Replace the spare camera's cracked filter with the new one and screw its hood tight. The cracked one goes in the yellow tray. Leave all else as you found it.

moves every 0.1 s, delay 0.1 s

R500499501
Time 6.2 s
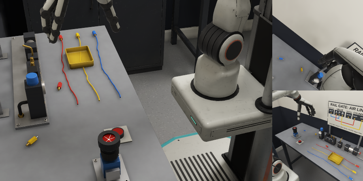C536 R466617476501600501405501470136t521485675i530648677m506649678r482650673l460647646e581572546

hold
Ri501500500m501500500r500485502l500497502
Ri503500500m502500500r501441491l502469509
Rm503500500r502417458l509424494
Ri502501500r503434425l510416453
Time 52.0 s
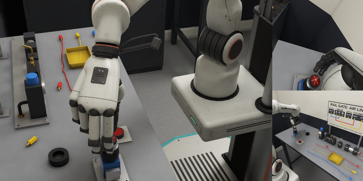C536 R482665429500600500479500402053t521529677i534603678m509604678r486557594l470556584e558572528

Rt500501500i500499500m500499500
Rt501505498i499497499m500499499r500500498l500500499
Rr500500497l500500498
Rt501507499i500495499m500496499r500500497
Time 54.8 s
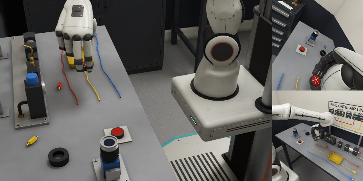C536 R460665517499600498495498400029t521542676i534592678m509592677r486560583l469558575e555572539

R487512552502497499500t503527491i498485495m500488495r500500499
R487512551t503528491m499487495r500501498l501501499
R487512550501498499500t503527492i498486496m499488495
R488513550501497500500t503526492l500501499
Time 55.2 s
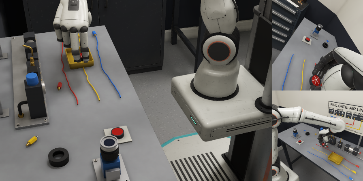C536 R454670539500600499499499400028t521542676i534592678m509592677r486560581l469558574e543575545

R488515551502497500500t503525492
R488515549502497500500i498487496m500489496r499500499l500500499
R489516545t503524493
R492515534501498500500
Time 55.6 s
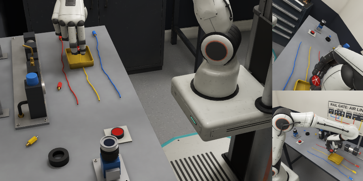C536 R447677564500600499504499400028t521542676i534592678m509592677r486561580l469559573e529583557

R495512521501497500500
R498506510502498500500
Rt503523493
R501499500
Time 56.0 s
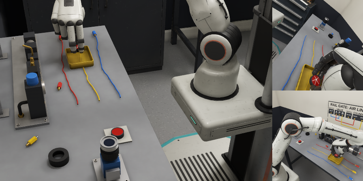C536 R445682572500600499507499400028t521542676i534592678m509592677r485561580l468559572e525586560

Rm500490496
hold
hold
R501499499
R501499498
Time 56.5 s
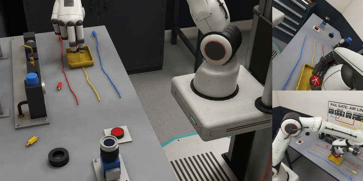C536 R445682572500600500507500400028t521542676i534592678m509592677r485561580l468559572e525586560

hold
hold
hold
R501505500
R502512500
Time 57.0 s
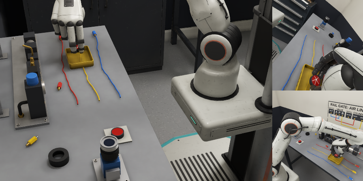C536 R445682572500600500507500400028t521542676i534592678m509592677r485561580l468559572e526585560

R502517499
R501517499
R500512500
R501508500
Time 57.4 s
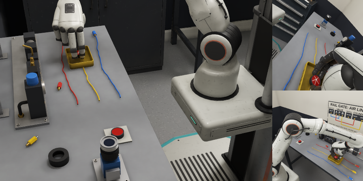C536 R446689572500600500507500400028t521542676i534592678m509592677r485561580l468559572e523587561

hold
R501500500
hold
hold
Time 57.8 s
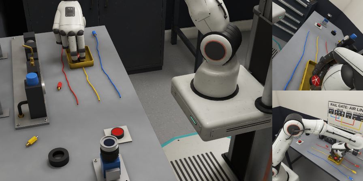C536 R446691572500600500507500400028t521542676i534592678m509592677r485561580l468559572e523587561

Rt503518495i498490497m500492497
R501499499500501500500t501506499i499497499m500497499
Rt500499500i500501500m500501500
Ri500501500m500501500
Rt500499500i500502500m500502500
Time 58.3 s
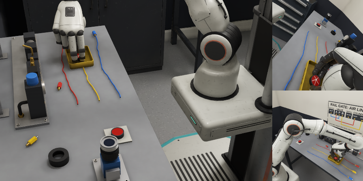C536 R446691572500600500506500400031t522541677i534593678m509593677r485561580l468559572e523587561

R501497500t500498500i500502500m500502500
R501489500500501500500t500496500i500504500m500504500
R501481499500503500500i500503500m500503500r500499501l500499501
R503481493500506500500m500501500r500499502l501498505
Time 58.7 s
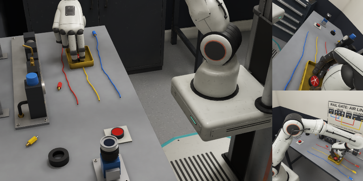C536 R446688572500600500505500400039t521537677i534597678m509597678r485561580l468559572e525586560

R506486486500508500500t500499500i499500500r500498509l501499504
R509490479500510500500r500498506l501498507
R510493474500511500500l501500505
R511495472500510501500r500500503l500501504
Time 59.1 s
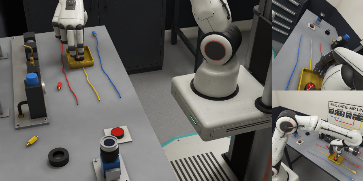C536 R448683566501600500493500400040t521536677i534597678m509597677r486558587l469557578e531582556

R512496471500510501500r500500503l501500502
R512496472499510500500r500500503l501500502
R511497472499510500500r500500503l501499501
R511498472499510501500r500500503l500499501
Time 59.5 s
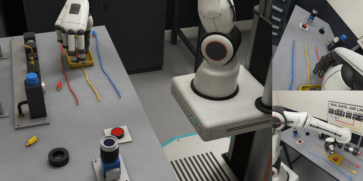C536 R453681552501600501476501403040t521536677i534597678m509597677r486558591l469557583e544575548

R512497471499510501500l500499501
R512497472500510501500l501499501
R511498472500510501500r500500501
R511498472499510501500
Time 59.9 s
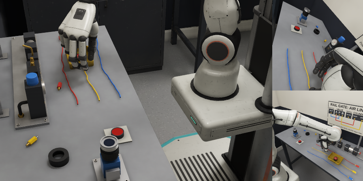C536 R457681541501600501462501407040t521536677i534597678m509597677r486558593l469556584e553573543

R511498472499510500500
R511499472499510500500
R511499472499510501500
R511499472499510501500
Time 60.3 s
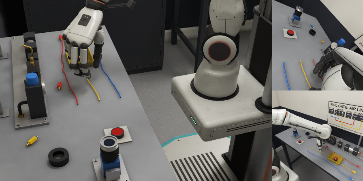C536 R462680529501600500448501415040t521536677i534597678m509597677r486557594l470555584e565571539

R511498472500510501500
R511499472500510501500
R511499471499510501500
R511499472499510501500
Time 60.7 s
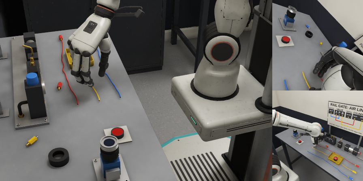C536 R466680516501600501435501424040t521536677i534597678m509597677r486557594l470555584e577571537

R511499473499510501500
R511500473499510501500
R511500472499510500500
R511500472499510500500
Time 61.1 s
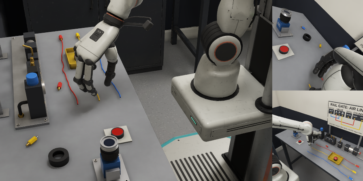C536 R471680504500600501423500436040t521536677i534597678m509597677r486557594l470555584e586573540

R510500473499510500500
R510501475499509500500
R509501475499509500500
R509501476499508500500
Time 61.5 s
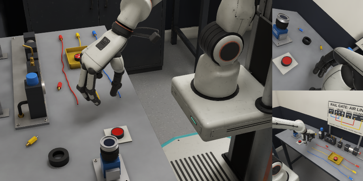C536 R475681492501600501415501448040t521536677i534597678m509597677r486557594l470555584e589574545

R509501477499508500500
R509501477499508500500
R509502476500509500500
R510503476500509500500
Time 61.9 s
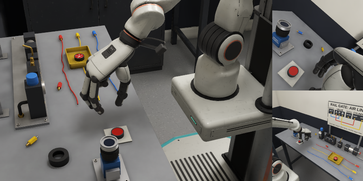C536 R479682482500600500409500459040t521536677i534597678m509597677r486557594l470555584e587574549

R510502474499510500500
R509502473499510500500
R509503475499510500500
R508504479499510500500
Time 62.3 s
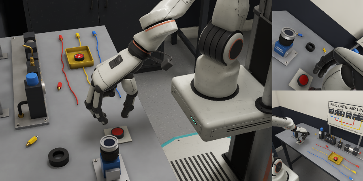C536 R483683470500600501404500473040t521536677i534597678m509597677r486557594l470555584e580573549

R504502487499506500500
hold
hold
R500499501
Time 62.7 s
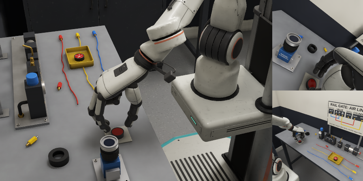C536 R486684464499600500401499483040t521536677i534597678m509597677r486557594l470555584e576572546

hold
R500499501500501500500
R501503501t500498500i500502500m500502500
R502511502
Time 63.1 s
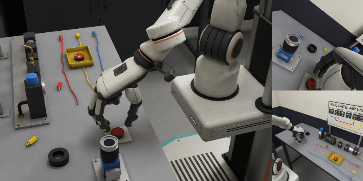C536 R486684464500600500401500483040t521536677i534597678m509597677r486557594l470555584e576572546

R502517502
R501515501
R500511501
R500505501
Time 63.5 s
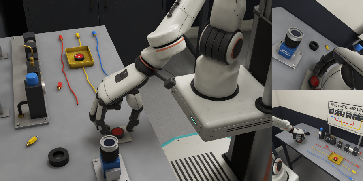C536 R486690465500600500401500484044t521534677i534599678m509599678r486557594l470555584e574571544

hold
hold
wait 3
R499500502
hold
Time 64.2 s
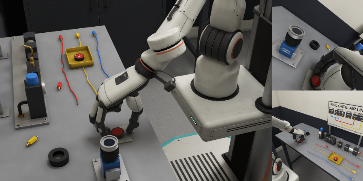C536 R486691465499600500401499484044t521534677i534599678m509599678r486557594l470555584e573571543

hold
hold
R500500501500499499500t500505500i500495500m500496500
Rm500491500
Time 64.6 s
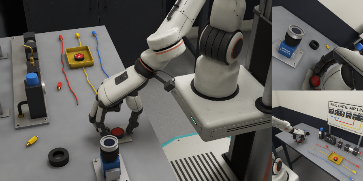C536 R486691465500600500401500483044t521534677i534599678m509599678r486557594l470555584e573571543

R500501501t500505500i500494500m500496500
R500501501t500499500i500494500m500495500
Rt500501500i500497500m499500500
Rt501507498i499496498m499497499r500500499l500500499
Rr500500497l500501498
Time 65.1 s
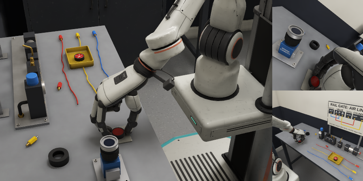C536 R486691465500600500402500483035t521537677i534594679m509592678r486557594l470555584e573571543

R500500501l500501497
R499492500500497501500i500499500r500500497
R499483500500493501500
R500474500500489500500t500506499i500497500l501500499
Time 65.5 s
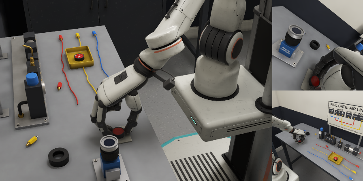C536 R486690465500600500402500481032t522539676i533593677m508591677r486557590l469556582e574571544

R500469499500485500500t500507499m500497499r500501498l501500499
R499467497500483500500t500508499i499496499m500496499l501500498
R499466495500483500500t501509499i499495499m500495499
R499467492500483500500t501510498i499494499r500500499
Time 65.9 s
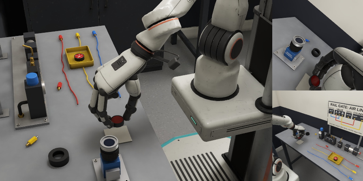C536 R486677464500600500408500460031t521540676i533593678m508591677r486558588l470556580e581573550

R499468490500483499500t501512497i499493498m500494498r500500499
R499471487499483499500t501513497i499492498m500493498r500501498l500501499
R498473482499483499500t501514497
R498476478500483499500t501515496i499492498m500492497l500500499
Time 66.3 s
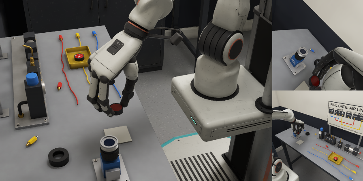C536 R485664460499600500422500438030t521540676i533592678m509590678r486558587l470557579e583573551

R497480475500483499500t501517496i499491498r499500499l500500499
R497486472499484499500m500492497r499500498
R497492469499483499500t502519495m500491497r500501498l501501498
R497500468499483499500t502520495i499490498r500501498
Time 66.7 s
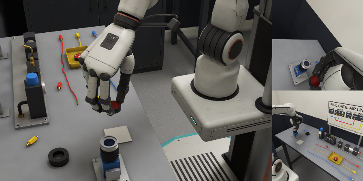C536 R484655449499600501440501420029t521540677i534591678m509590678r486558585l469557578e577572544

R497506469498483499500t502521494i499490497m499490496r500501498
R497512471498483500500i498489497r500501498l500500498
R497516474499484500500t502522494m500489496r500501497l500501498
R499517482499487499500m500490496l500501498
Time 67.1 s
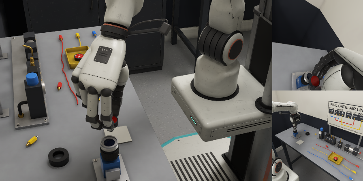C536 R482658433499600501467501406029t521540676i534591678m508590677r486560582l469558575e563571532

R500514491499490499500t502521494r499501498l500501498
R500507498
Rt502520495i499490497m500491497r500501499
R501500501499500500500r500501499
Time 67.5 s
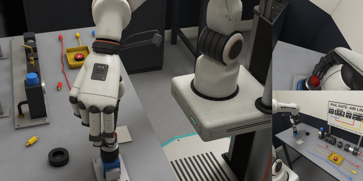C536 R482663429500600501479501402029t521540676i534591678m508590677r485561580l469559573e559572529

hold
Rt502519495
Rt502518495i498491497m500492497
Rt502517495
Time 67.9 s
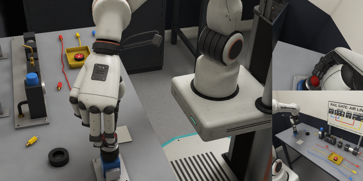C536 R482663429500600500479500402029t521540677i534591678m509590678r486561580l469559572e559572529

R500500501t502517496i498492498
R499502501t503518496i498491498
R499504501t503521494i498490497m499491496
R500504501t502520495
